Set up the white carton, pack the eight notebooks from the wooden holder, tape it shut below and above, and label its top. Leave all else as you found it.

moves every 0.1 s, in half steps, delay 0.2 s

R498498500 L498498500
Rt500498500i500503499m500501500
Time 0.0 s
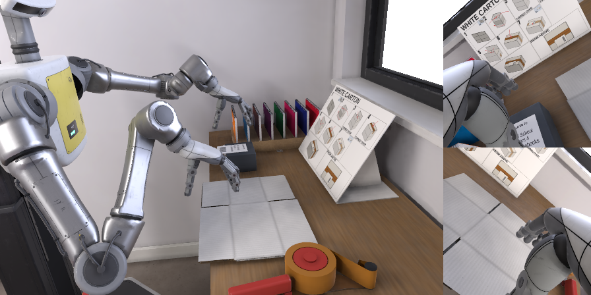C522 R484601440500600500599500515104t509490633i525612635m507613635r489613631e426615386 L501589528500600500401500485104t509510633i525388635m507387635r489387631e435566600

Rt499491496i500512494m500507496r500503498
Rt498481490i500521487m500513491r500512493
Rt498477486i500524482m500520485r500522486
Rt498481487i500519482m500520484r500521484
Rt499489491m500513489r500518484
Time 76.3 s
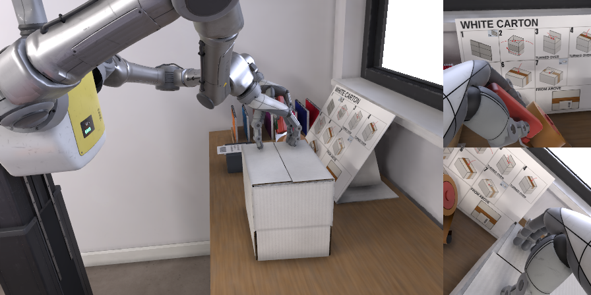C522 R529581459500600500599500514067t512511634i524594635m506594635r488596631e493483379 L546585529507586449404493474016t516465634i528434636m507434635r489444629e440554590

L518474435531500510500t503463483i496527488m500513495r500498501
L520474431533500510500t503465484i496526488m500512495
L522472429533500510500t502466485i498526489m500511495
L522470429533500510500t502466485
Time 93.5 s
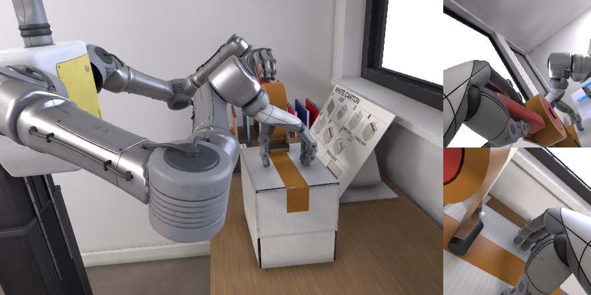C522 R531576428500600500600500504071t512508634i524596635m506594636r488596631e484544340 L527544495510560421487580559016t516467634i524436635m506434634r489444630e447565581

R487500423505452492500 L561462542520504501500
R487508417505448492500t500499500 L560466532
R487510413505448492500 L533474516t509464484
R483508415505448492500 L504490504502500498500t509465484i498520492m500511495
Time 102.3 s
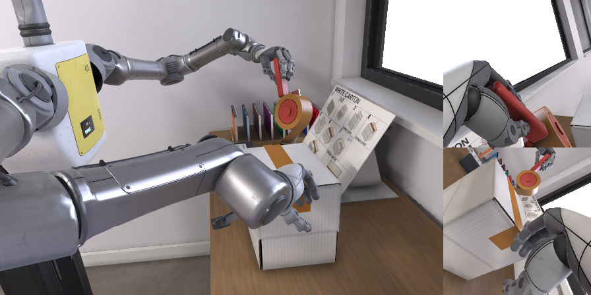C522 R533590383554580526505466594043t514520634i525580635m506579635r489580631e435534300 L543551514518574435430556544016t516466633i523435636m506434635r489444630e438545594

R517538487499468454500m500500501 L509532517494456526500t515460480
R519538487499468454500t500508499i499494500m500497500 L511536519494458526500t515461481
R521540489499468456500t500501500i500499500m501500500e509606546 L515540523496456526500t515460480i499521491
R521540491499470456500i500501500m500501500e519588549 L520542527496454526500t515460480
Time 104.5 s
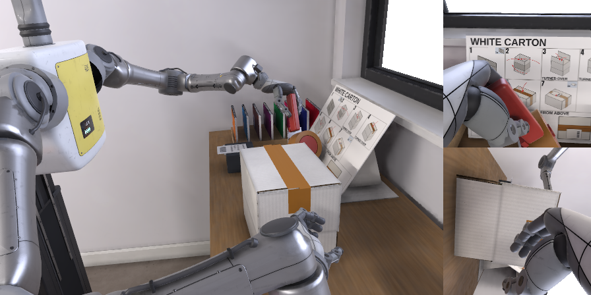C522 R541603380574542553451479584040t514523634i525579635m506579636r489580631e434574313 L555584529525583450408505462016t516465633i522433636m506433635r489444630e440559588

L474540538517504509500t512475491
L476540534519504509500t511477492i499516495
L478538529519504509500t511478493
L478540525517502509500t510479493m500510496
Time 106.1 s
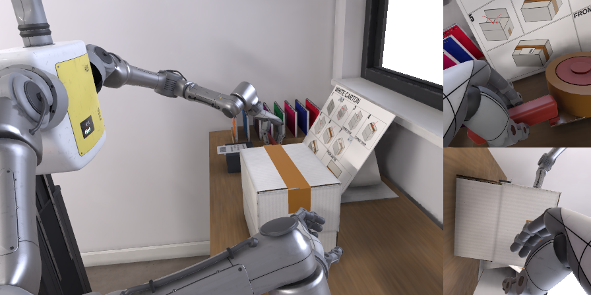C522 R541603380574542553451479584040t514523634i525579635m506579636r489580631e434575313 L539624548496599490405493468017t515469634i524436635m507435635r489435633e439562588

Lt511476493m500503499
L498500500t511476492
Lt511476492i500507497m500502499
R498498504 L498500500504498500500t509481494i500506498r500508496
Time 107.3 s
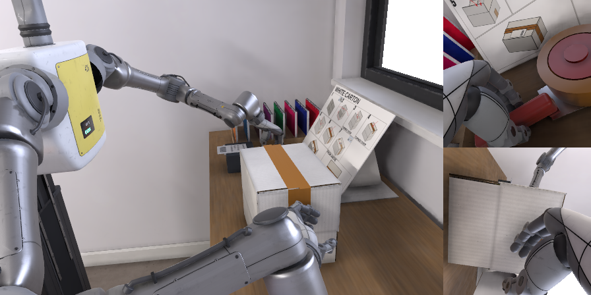C522 R540603386574542553451479585040t514523634i525579635m506579636r489580631e434576314 L538628549492600497406491467022t515472634i523435635m507433635r489434633e440563586

L498430496t499505500i501490500m500491500r500489499
L495412490502502500500t500501500i501494500r500493500
L492424474505518492500
L490448465513534479500
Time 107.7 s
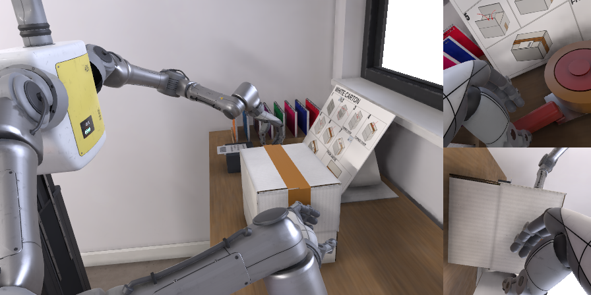C522 R540603386574542553451479584040t514523634i525579635m506579636r489580631e435576314 L538617548492600497406492467040t514479634i524423635m507423635r489422631e441556589

L488470461518544473500
L485476459520550469500
L485480455518552469500
L485484453518552467500e471504512
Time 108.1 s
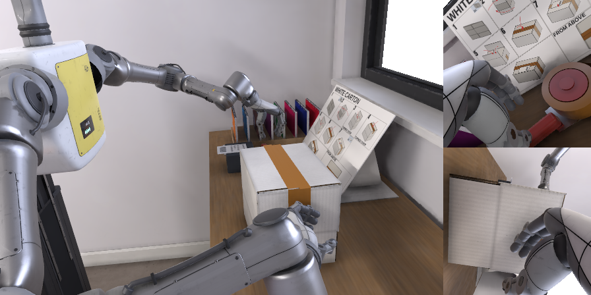C522 R540603386574542553451479584040t514523634i525579635m506579636r489580631e435576314 L537606541508599508401509492040t514478634i524421636m507422635r489420632e437554592

L485484451520552467500e473508510
L485484449520554467500
L485488451520554467500
L485490451520554467500
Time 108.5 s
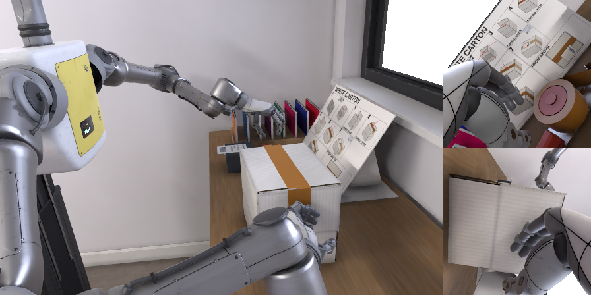C522 R540603386574542553451479584040t514523634i525579635m506579636r489580631e435576314 L535602531535592514410530531040t514478634i524421636m507422635r489420632e430556594

L485494447520552467500
L486498443518552467500
L486504435518554469500
L488508429520554469500
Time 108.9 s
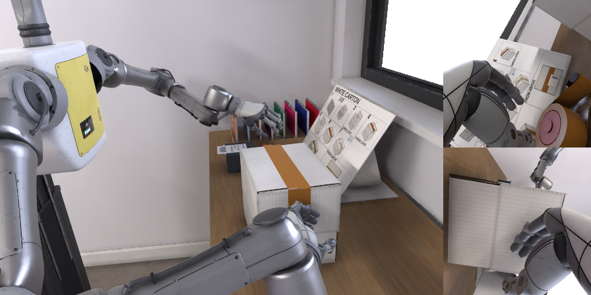C522 R540603386574542553451479584040t514523634i525579635m506579636r489580631e435576314 L534599520561579509437541566040t514478634i524421636m507422635r489420632e425561594

L487512427520554467500
L489514425520554467500
L489516427520554467500
L492514428520554467500
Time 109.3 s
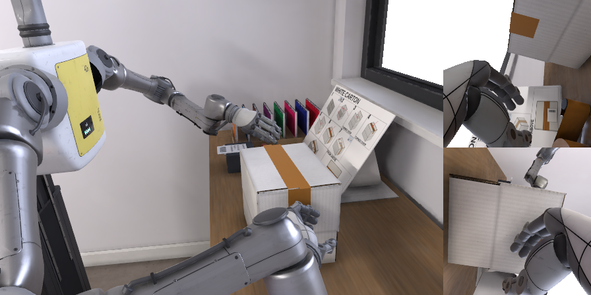C522 R540603386574542553451479584040t514523634i525579635m506579636r489580631e435576314 L532600505578562493477539589040t514478634i524421636m507422635r489420632e426570590

L492514434518552469500
L494512438518548471500
L496510436511532481500
L500504434
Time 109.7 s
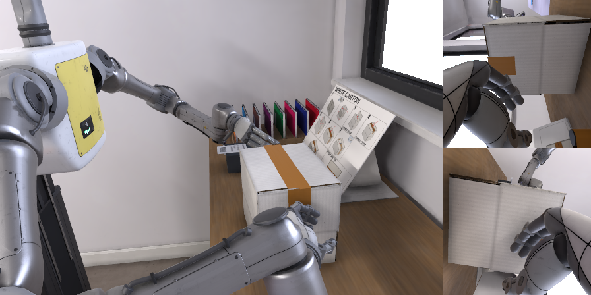C522 R540603386574542553451479584040t514523634i525579635m506579636r489580631e435576314 L531602489584545470520526594040t514478634i524421636m507422635r489420632e432576584

L499500454
R498496500
hold
hold
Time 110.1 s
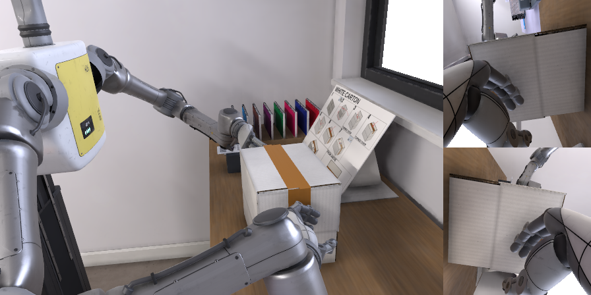C522 R540603386574542553451479584040t514523634i525579635m506579636r489580631e435576314 L531603478583541463530522593040t514478634i524421636m507422635r489420632e437578580

hold
hold
L500500500502500500500
hold
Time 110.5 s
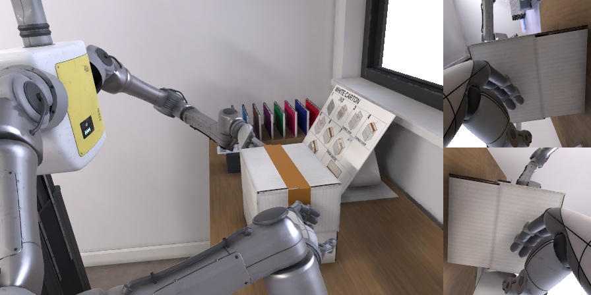C522 R540603386574542553451479584040t514523634i525579635m506579636r489580631e435576314 L531603478583542463530522593040t514478634i524421636m507422635r489420632e437578580

hold
L498498502
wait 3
Re497534522
Re491560541
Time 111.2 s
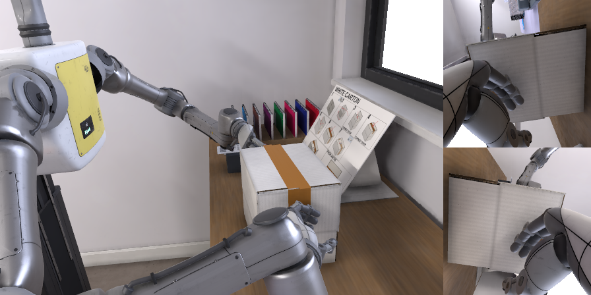C522 R540603386574542553451479584040t514523634i525579635m506579636r489580631e435576314 L531603478583542463530521593040t514478634i524421636m507422635r489420632e438577580

Re491568549
Re495566554
Re499556548
hold
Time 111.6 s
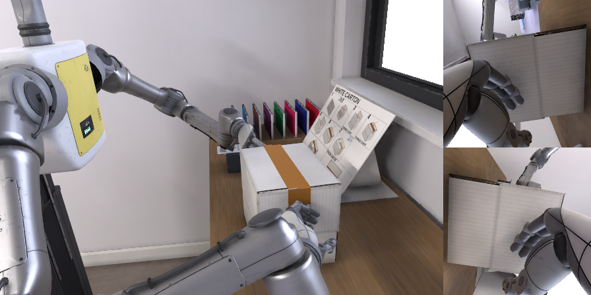C522 R540603386573542554451479584040t514523634i525579635m506579636r489580631e432589323 L531603478583542463530521593040t514478634i524421636m507422635r489420632e438577580

hold
hold
hold
R497498514 L499498488
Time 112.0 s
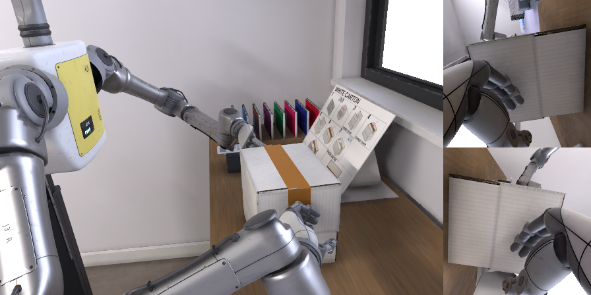C522 R540603386574542553451479584040t514523634i525579635m506579636r489580631e432592326 L531603478583542463530521593040t514478634i524421636m507422635r489420632e438577580

R496500526 L499498476498502500500
R494500532 L500498470
R494498530 L498498472
R495496518 L497496482
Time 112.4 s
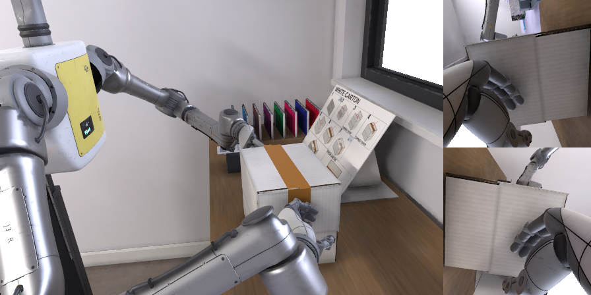C522 R540603390574542553451479584040t514523634i525579635m506579635r489580631e432593327 L532603474583542462531522593040t514478634i524421636m507422635r489420632e440578578

R495494512500500500500 L497492490m500496501
R497482510500500504500m501509502 L500480494500498504500m500493501
R497466510498500508500m501511502 L498468494501498510500m500492501
R495460512495502520500m501512502r500503501 L496460496501498520500m499491501
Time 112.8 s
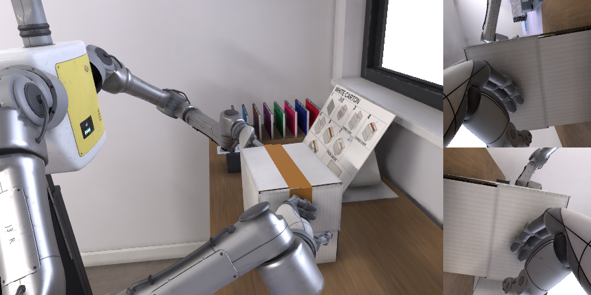C522 R540602392573542554451477584036t514523634i525579635m506571634r489577631e433593327 L531601473582542461532523592037t514478634i524421636m507427635r489420632e441577578

R493460514494502530500m500514502 L496458500500498530500m499490501
R493468518494500536500m500515502r500504501 L496468502498498536500m499489501
R493478518494500536500m500516502 L494478502498498540500m500488501
R493484518494502536500m500517502 L494484502498498540500m500487501
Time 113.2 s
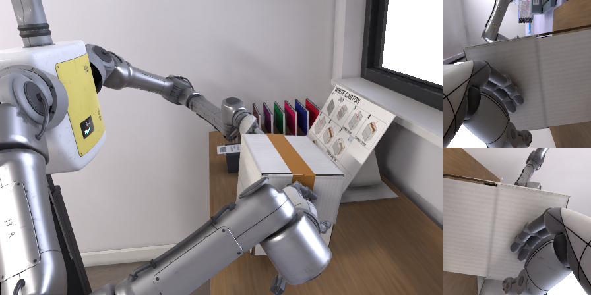C522 R539595393563557553456470585037t514522634i525579635m506572634r489578631e438586323 L530595474573556460527530591038t514478634i524421636m506426635r489420632e448561582

R493488518492500539500m500518502 L494488502500498538500m500486502
R491492521494500538500m500519502r500503500 L494494502500498538500
R491496521494500536500m500519502 L494496502500498538500m500485502
R491500521492500537500m501520502 L494500500500498538500m501485502
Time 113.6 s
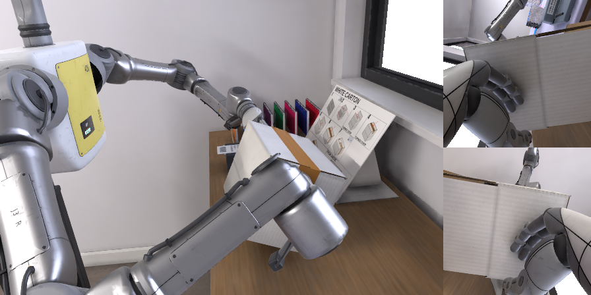C522 R537594395543574551467460586037t514522634i525579635m506574634r489579632e445579321 L529594476552574457517540590038t514478634i524421636m506425635r489420632e453548584

R491502521492500537500m501521502 L494504500500498538500m501484502
R491506521494500536500m501522502 L494508500500500538500m501483501
R491510521494498538500r500501500 L492510500500500540500
R493514520494498538500m500523503 L492514498500500540500m500482501e533478476
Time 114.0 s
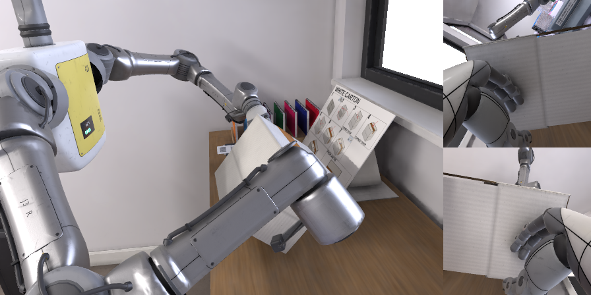C522 R535595396525584549477456587038t514523634i525579635m507575634r489580631e451575322 L527595478534583456506545589038t514478634i524421636m507425635r489420632e457540583

R491518521492498537500 L494518498500500538500
R491522521492498537500m500524503 L492522498500502538500m500482502
R491524521494498536500 L492524498500502538500m500481502
R491526521494498536500m501524502r500499500 L492528498500502538500
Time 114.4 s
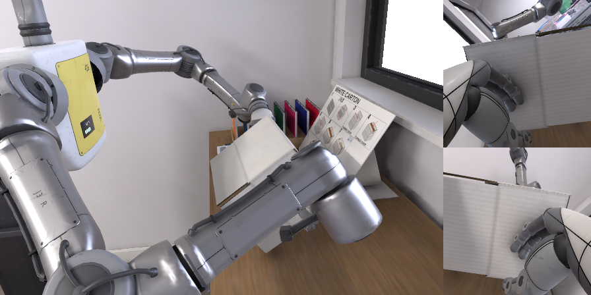C522 R534599398501589546489454588039t514522634i525579635m506576635r489581631e457573326 L526599480510588453493548588039t514478634i524421636m506424634r489420632e461538580

R491530521494498538500m501525502 L492532498500502538500
R491532523494498538500 L492534498500502538500m500480503
R491538523494498536500r500499500e536500536 L492538497500502538500
R491548523492498537500m500525502 L492548497500504538500
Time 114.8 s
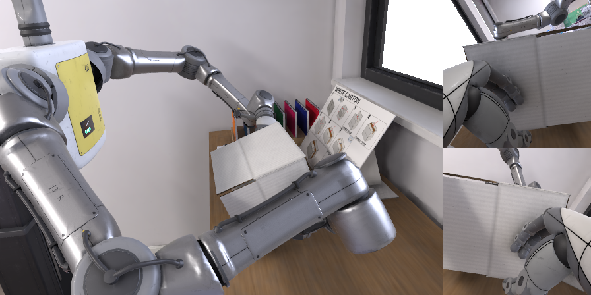C522 R532606400476586545501454589039t514522634i525579635m507577635r489580631e463573331 L524606482486586451481547586039t514478634i524421636m506423635r489420632e465540575

R491554521494498534500 L492556497500504536500m501479502
R493550518495498524500 L492552493502504528500
R493538514497498514500 L493540488501504516500
R493524512496496506500m501525502 L493524486
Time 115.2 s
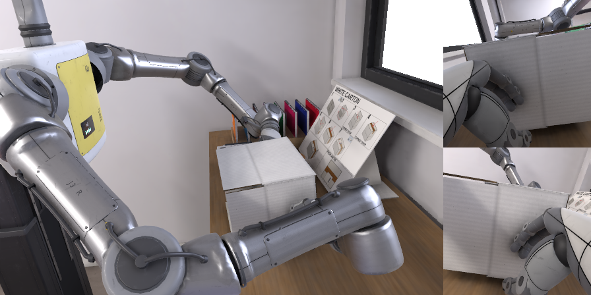C522 R530616401457579543512458590039t514522634i525579635m506577635r489579631e468575338 L522616484466579449470542586039t514478634i524421636m506423635r489420632e470546569

R495512510 L493512488m501479502
R498504498 L492504502
R499498484m501524501 L493500518m501478502
R499496476 L494498524
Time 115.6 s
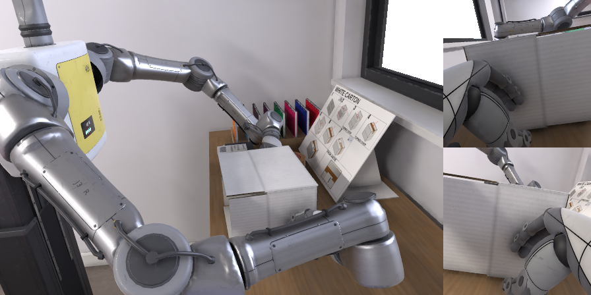C522 R530620400454578542513459590044t514522634i525579635m507587637r489579631e469576340 L521620485464578449469542586042t514478634i524421636m507417636r489420632e470549567

R499496476m500509499 L494496524502502502500m500489500
R499498484m500499500 L495496516m500499500
Rm499483499 Lm499514499
R498498498500500500500m499481499 Lm499517499
